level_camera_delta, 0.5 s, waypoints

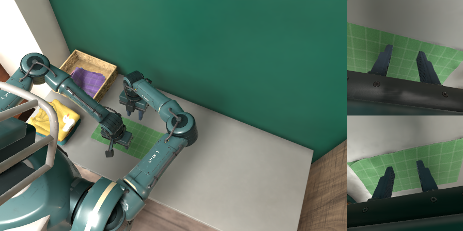R -114 1052 578, -4 99 -13, 93 -1 -37, 41. L -164 1075 456, 3 100 7, -93 0 38, 45. Base. Camera 1911, 4 88 48, 100 -5 0

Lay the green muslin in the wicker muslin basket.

R500500500500500500500 L497544498493500503500
